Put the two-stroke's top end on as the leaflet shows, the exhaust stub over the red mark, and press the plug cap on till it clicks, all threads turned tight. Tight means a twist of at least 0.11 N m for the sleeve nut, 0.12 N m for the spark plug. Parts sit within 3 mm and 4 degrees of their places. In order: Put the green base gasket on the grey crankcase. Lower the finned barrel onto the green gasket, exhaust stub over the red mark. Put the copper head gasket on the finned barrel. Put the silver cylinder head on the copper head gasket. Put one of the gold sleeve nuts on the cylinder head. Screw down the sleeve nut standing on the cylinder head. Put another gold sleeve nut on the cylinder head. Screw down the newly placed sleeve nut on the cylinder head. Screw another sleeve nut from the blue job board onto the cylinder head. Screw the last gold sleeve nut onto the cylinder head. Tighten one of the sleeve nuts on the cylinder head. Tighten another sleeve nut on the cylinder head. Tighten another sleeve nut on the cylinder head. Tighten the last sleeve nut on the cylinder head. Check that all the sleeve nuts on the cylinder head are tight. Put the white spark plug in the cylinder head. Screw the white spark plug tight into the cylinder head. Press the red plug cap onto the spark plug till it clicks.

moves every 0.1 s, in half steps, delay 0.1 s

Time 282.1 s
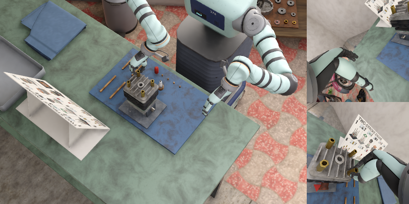C561 R476872492499600499407499463007t513525603i513551605m505538559e469820570 L550862445500600500575500566081t513507604i517414605m503414605e625863471

Rt491504500i509496500
Rt493506500i506494499
Rt498506500i501493499
Rt504508499i497492498
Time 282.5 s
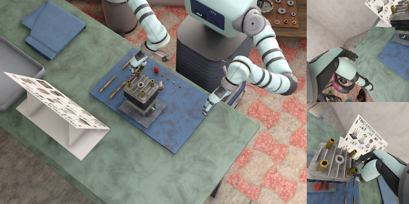C561 R476872492499600499407499463003t504528603i522548605m505538559e469820570 L551862445500600500575500566081t513507604i517414605m503414605e625863471

Rt508510498i495490497
Rt509507499i496492498
hold
Ri497492497
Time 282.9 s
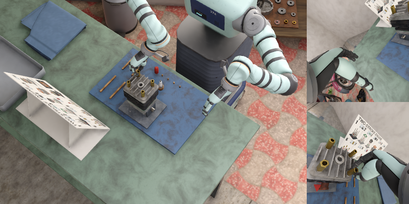C561 R476872492499600499407499463000t505530604i520546606m505538559e469820570 L551862445500600500575500566081t513507604i517414605m503414605e625863471

Rt508508498
Rt508509497i496491495
hold
Rt508510496
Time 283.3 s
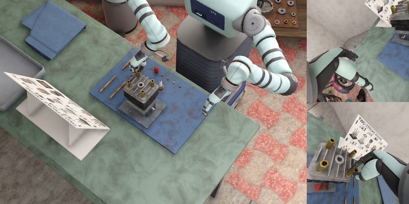C561 R476872492499600499407499463001t508529604i518548606m505538559e469820570 L550862445500600500575500566081t513507604i517414605m503414605e625863471

R500498504t507511496i499489496
hold
Rt502501499i499498499
Rt501498499i500501499
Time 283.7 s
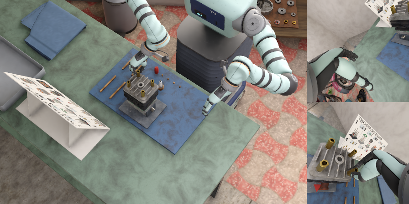C561 R476872492499600499407499463003t513528604i513549606m505538559e469820570 L550862445500600500575500566081t513507604i517414605m503414605e625863471

Rt501497499i500502499
Rt498498499i502501499
Rt494500500i506499500
Rt491503500i509497500
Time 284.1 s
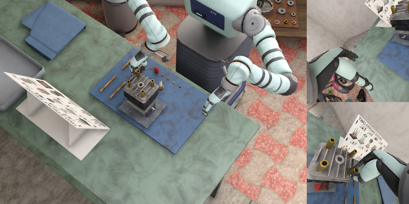C561 R476872492499600499407499463007t512525603i514551605m505538559e469820570 L550862445500600500575500566081t513507604i517414605m503414605e625863471

Rt491505500i508495500
Rt496506500i504494499
Rt502508499i498492498
Rt507510499i495490498
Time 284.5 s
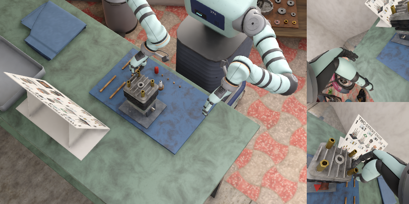C561 R476872492499600499407499463000t503529603i523546604m505538559e469820570 L551862445500600500575500566081t513507604i517414605m503414605e625863471

Rt508510498i495490497
Rt509507499i496493498
hold
Rt509508498i497492496
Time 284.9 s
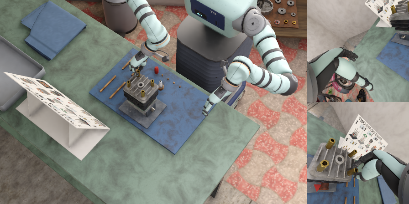C561 R476872492499600499407499463000t505530604i520545606m505538559e469820570 L551862445500600500575500566081t513507604i517414605m503414605e625863471

Rt509509497i497492496
Ri497491496
Ri497490496
Rt507511496
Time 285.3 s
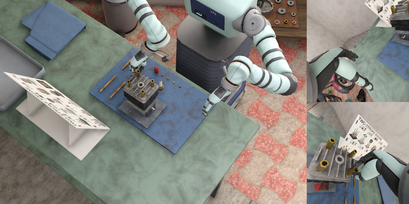C561 R476872492499600499407499463002t509528604i517548606m505538559e469820570 L550862445500600500575500566081t513507604i517414605m503414605e625863471

hold
hold
Rt502500499i499500499
Rt501497499i499502499
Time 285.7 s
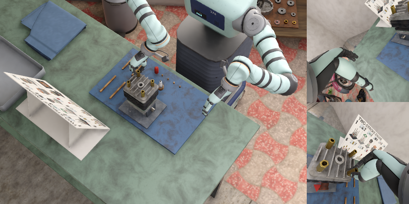C561 R476872492499600499407499463003t512527604i514549606m505538559e469820570 L550862445500600500575500566081t513507604i517414605m503414605e625863471

Ri500502499
Rt496499499i504500499
Rt492502500i507498500
Rt491505500i509496500
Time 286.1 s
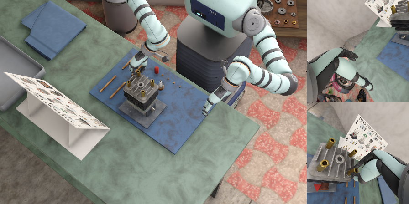C561 R476872492499600499407499463007t512525603i514551605m505538559e469820570 L550862445500600500575500566081t513507604i517414605m503414605e625863471

Rt494506500i506494499
Rt500507500i501493499
Rt505509499i496491498
Rt508510498i495490497
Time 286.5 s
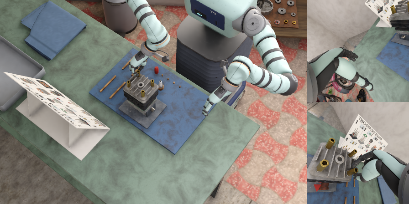C561 R476872492499600499407499463000t504530603i522546605m505538559e469820570 L551862445500600500575500566081t513507604i517414605m503414605e625863471

Rt509507499i496492498
hold
Rt509507498i497492497
Ri497492496
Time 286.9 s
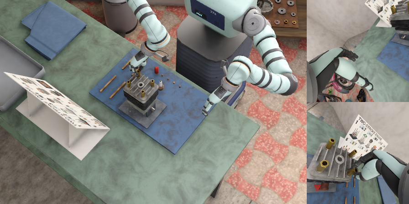C561 R476872492499600499407499463000t506530604i520546606m505538559e469820570 L551862445500600500575500566081t513507604i517414605m503414605e625863471

Rt508509497i496491496
Rt508510497
Rt508511496
Ri499489496
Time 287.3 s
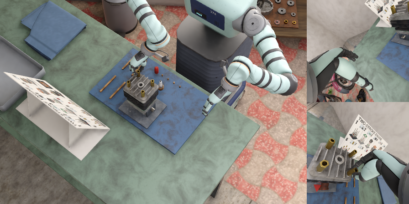C561 R476872492499600499407499463002t509528604i516548606m505538559e469820570 L550862445500600500575500566081t513507604i517414605m503414605e625863471

hold
Rt502501499i498499499
Rt502498499i499502498
Rt501497499
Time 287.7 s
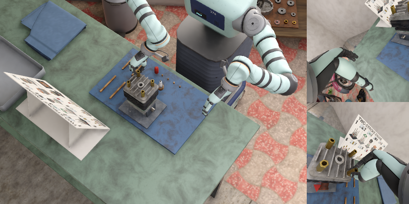C561 R476872492499600499407499463004t512527604i514549606m505538559e469820570 L550862445500600500575500566081t513507604i517414605m503414605e625863471

R500498504t498499499i502501499
Rt494501500i506499500
Rt491504500i509496500
Rt492505500i508495500
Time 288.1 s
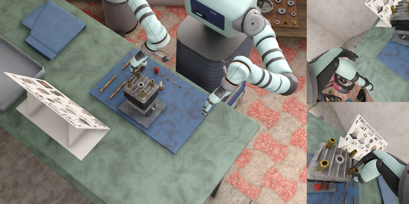C561 R476872492499600499407499463007t510525603i516551605m505538559e469820570 L550862445500600500575500566081t513507604i517414605m503414605e625863471

Rt497506500i503494499
Rt503508499i497492498
Rt508510498i495490497
Rt509507499i495492498
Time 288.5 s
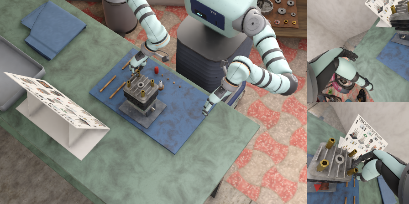C561 R476872492499600499407499463000t504530603i522545605m505538559e469820570 L551862445500600500575500566081t513507604i517414605m503414605e625863471

Rt509507499
hold
Rt508508498
Rt508509497i497491496
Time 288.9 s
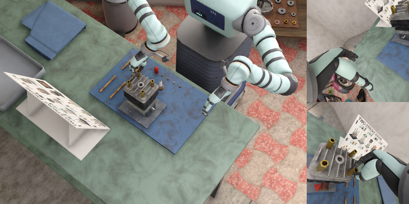C561 R476872492499600499407499463001t507529604i519547606m505538559e469820570 L551862445500600500575500566081t513507604i517414605m503414605e625863471

Ri497490496
Rt507510496
Ri499489496
Rt506512496
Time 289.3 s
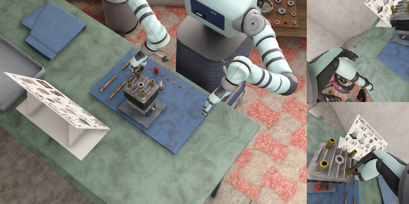C561 R476872492499600499407499463003t510528604i516548606m505538559e469820570 L550862445500600500575500566081t513507604i517414605m503414605e625863471

Rt503502499i499498499
Rt502499499i499501499
Rt501497499i499502499
Rt500498500i501501499
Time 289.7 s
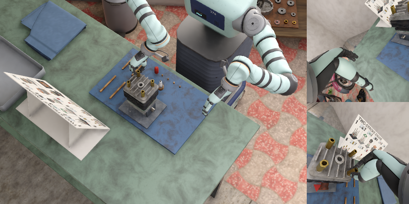C561 R476872492499600499407499463005t513526604i514550606m505538559e469820570 L550862445500600500575500566081t513507604i517414605m503414605e625863471

Rt495500500i504500499
Rt492503500i508497500
Rt490505500i508495500
Rt495506500i505494500
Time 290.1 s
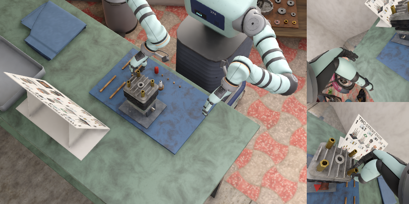C561 R476872492499600499407499463006t509525604i518551605m505538559e469820570 L550862445500600500575500566081t513507604i517414605m503414605e625863471

Rt501507499i500493498
Rt507509498i496491497
Rt509510498i495490497
Rt509507499i496492498
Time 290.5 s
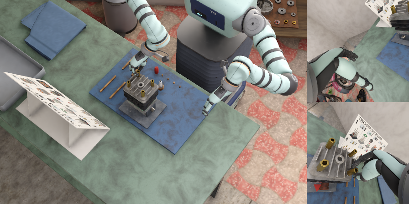C561 R476872492499600499407499463000t505531603i521545605m505538559e469820570 L551862445500600500575500566081t513507604i517414605m503414605e625863471

Ri496492497
hold
Rt508509497
Rt508509497i497491496
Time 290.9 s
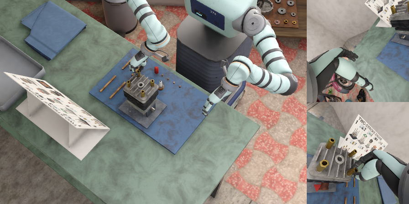C561 R476872492499600499407499463001t507529604i519547606m505538559e469820570 L551862445500600500575500566081t513507604i517414605m503414605e625863471

Rt508510496
Ri497490495
Rt506511496i499489496
hold
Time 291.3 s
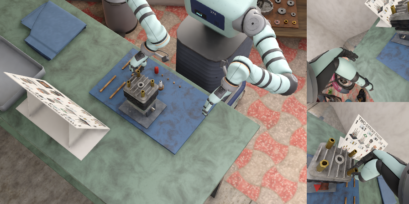C561 R476872492499600499407499463003t512528604i514549606m505538559e469820570 L550862445500600500575500566081t513507604i517414605m503414605e625863471

Rt501501499i500499499
Rt501497499i500502499
Rt500497499
Rt497499499i503501499
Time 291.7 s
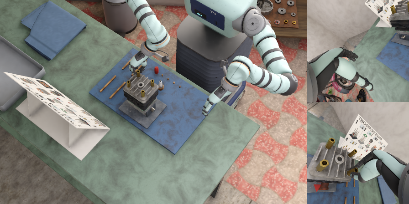C561 R476872492499600499407499463006t513526603i513551605m505538559e469820570 L550862445500600500575500566081t513507604i517414605m503414605e625863471

Rt493502500i507498500
Rt491504500i509496500
Rt493506500i507494500
Rt498506500i502493499
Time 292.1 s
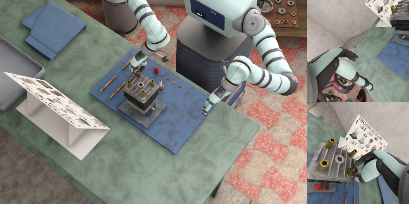C561 R476872492499600499407499463005t507526603i520550605m505538559e469820570 L551862445500600500575500566081t513507604i517414605m503414605e625863471

Rt504508499i497492498
Rt508510499i495490497
Rt509507499i495492497
Ri496493497
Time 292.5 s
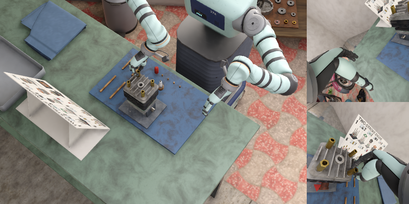C561 R476872492499600499407499463000t504530603i521545605m505538559e469820570 L551862445500600500575500566081t513507604i517414605m503414605e625863471

Rt509507498
Ri497492496
Rt508509497i497491496
Rt508510497
